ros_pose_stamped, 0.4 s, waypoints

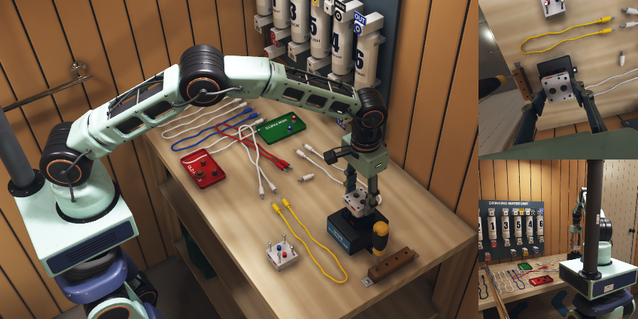R 596 -301 987, 0 0 -100, 0 100 0, 57. Base. Camera -32 -977 2037, 31 64 -70, 86 -50 -9
pose: {position: {x: 0.5957, y: -0.3008, z: 0.9871}, orientation: {x: -0.002, y: -1.000, z: -0.001, w: 0.002}}
gripper: {position: 0.0570}
base: {forward: 0.0000, left: 0.0000, turn_left: 0.000}

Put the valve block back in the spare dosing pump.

pose: {position: {x: 0.5957, y: -0.3008, z: 0.9743}, orientation: {x: -0.002, y: -1.000, z: -0.003, w: -0.001}}
gripper: {position: 0.0475}
base: {forward: 0.0000, left: 0.0004, turn_left: 0.000}
